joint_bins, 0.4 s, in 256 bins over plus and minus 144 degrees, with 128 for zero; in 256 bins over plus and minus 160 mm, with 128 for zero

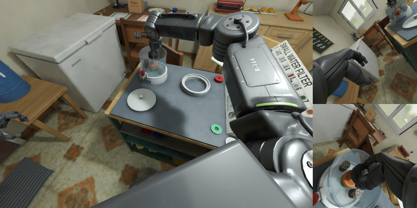R joints 103 29 -113 64 74 -63 67, 703 -241 173, -1 0 -100, 91 -42 -1, 46, tips 13 9 105, 20 68 105, 6 68 105, -8 35 47, -18 35 43. L joints 105 100 -110 124 83 -32 2, 457 351 159, 28 -12 -95, -87 39 -31, 40, tips 13 -13 104, 20 -66 105, 5 -65 105, -8 -34 56, -18 -32 50. Torso joints 693. Base. Head -22 54. Camera 122 -26 534, 55 -22 -81, -37 -93 0

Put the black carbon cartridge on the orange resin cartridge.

126 128 127 128 127 131 130 99 128 128 128 128 128 128 128 128 128 128 128 128 128 128 128 128 128 128 128 128 128 128 126 128 128 128 128 128 128 128 128 128 128 128 128 128 128 128 128 128 128 128 128 128
